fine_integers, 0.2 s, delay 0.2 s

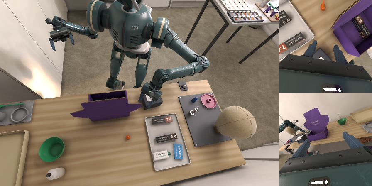R 293 -356 201, 79 61 -7, 60 -79 -14, 110. L 485 240 119, 46 -20 -86, -37 -93 2, 56. Base. Camera 799 224 853, -45 -4 -89, -26 96 9
29342,-35587,20112,-19080,-5111,-16980,11000,48528,24010,11890,28728,-5415,7716,5601,0,0,0

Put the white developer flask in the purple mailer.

29364,-35585,20100,-19091,-5107,-16976,11000,51664,33792,11096,27488,-8596,7406,5601,-4,-5,-2
